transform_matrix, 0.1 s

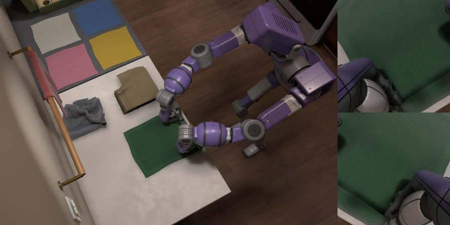R 590 -75 830, -66 4 -75, 75 0 -66, 0, tips 16 38 126, 22 52 126, 4 49 126, -12 47 121. L 589 82 830, -66 -4 -75, -75 0 66, 1, tips 15 -34 126, 21 -50 125, 4 -51 126, -12 -47 122. Base. Camera 960 571 2415, -20 -39 -90, -89 46 0
right matrix: 0.024 0.748 -0.663 0.590 0.999 0.000 0.036 -0.075 0.028 -0.663 -0.748 0.830; gripper: 0.000; thumb: 0.016 0.038 0.126; index: 0.022 0.052 0.126; middle: 0.004 0.049 0.126; ring: -0.012 0.047 0.121
left matrix: 0.025 -0.748 -0.663 0.589 -0.999 0.000 -0.037 0.082 0.028 0.663 -0.748 0.830; gripper: 0.001; thumb: 0.015 -0.034 0.126; index: 0.021 -0.050 0.125; middle: 0.004 -0.051 0.126; ring: -0.012 -0.047 0.122
base: 0.000 0.000 0.000

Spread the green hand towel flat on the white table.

right matrix: 0.024 0.743 -0.668 0.594 0.999 -0.002 0.033 -0.075 0.023 -0.669 -0.743 0.829; thumb: 0.017 0.063 0.117; index: 0.020 0.038 0.121; middle: 0.005 0.041 0.123
left matrix: 0.023 -0.746 -0.666 0.593 -0.999 0.002 -0.038 0.082 0.030 0.666 -0.745 0.830; gripper: 0.000; thumb: 0.017 -0.056 0.118; index: 0.020 -0.038 0.121; middle: 0.004 -0.045 0.123; ring: -0.013 -0.048 0.122
